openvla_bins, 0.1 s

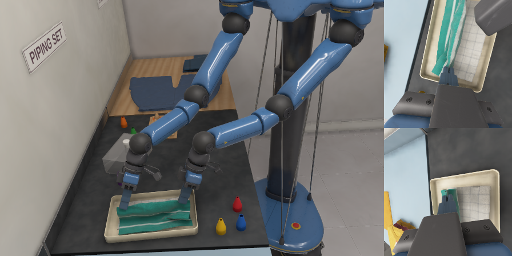R -236 267 1130, -27 96 10, -12 -14 98, 2. L -31 248 1135, -31 90 32, -10 -36 93, 2. Base. Camera 1692, -6 -85 -53

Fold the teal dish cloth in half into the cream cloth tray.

128 131 140 132 129 126 1 128 131 140 128 128 128 0 128 128 128
